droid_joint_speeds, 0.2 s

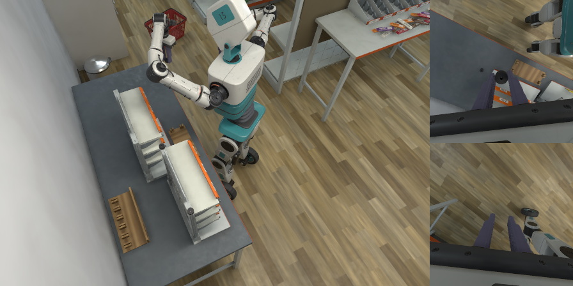R joints 114 83 -122 122 -92 81 129, 348 -377 213, 0 0 -100, -100 0 0, 30. L joints 130 26 -100 86 -55 101 -29, 431 110 499, 0 0 -100, -100 -1 0, 29. Torso joints 401. Base. Camera -515 1113 1709, 29 -46 -84, -85 -52 -1

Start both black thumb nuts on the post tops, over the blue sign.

[0.01, 0.03, 0.01, 0.03, -0.01, 0.02, 0.00, 0.76, 0.00, 0.00, 0.00, 0.01, 0.00, 0.00, 0.01, 1.00, 0.000, 0.069, 0.001, 0.10]
